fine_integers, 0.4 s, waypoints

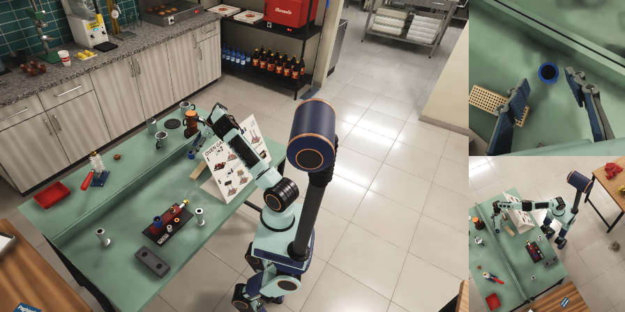R 582 -401 79, 47 22 -85, 44 -90 1, 64. Base. Camera -18 810 1199, 22 -72 -66, -96 -30 1
58234,-40060,7880,-28430,-6615,-8064,6355,0,0,0

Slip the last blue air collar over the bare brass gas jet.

60415,-39433,3046,-28437,-6609,-8060,6354,2,1,3
